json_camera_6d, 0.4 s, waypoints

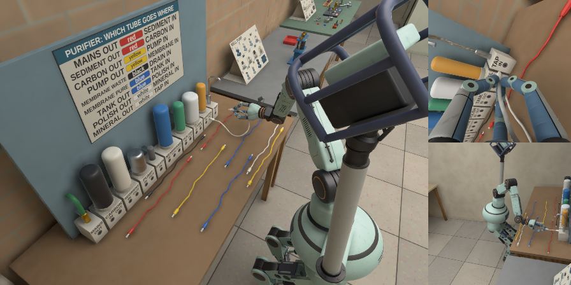R 122 -179 1460, -80 -17 57, 18 85 50, 3, tips 0 -10 148, 5 7 146, -7 7 146. Base. Camera 1766, 0 -73 -68
{"arm": {"position": [0.122, -0.179, 1.460], "rotation": [0.570, -0.503, 0.650, 0.181, 0.849, 0.497], "gripper": 0.003, "thumb": [0.000, -0.010, 0.148], "index": [0.005, 0.007, 0.146], "middle": [-0.007, 0.007, 0.146]}, "base": [0.000, 0.000, 0.000]}

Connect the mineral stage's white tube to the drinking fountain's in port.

{"arm": {"position": [0.082, -0.163, 1.504], "rotation": [0.503, -0.588, 0.634, 0.158, 0.783, 0.601], "gripper": 0.013, "thumb": [0.000, 0.018, 0.129], "index": [-0.004, -0.011, 0.135], "middle": [0.003, -0.013, 0.135]}, "base": [0.000, 0.000, 0.000]}
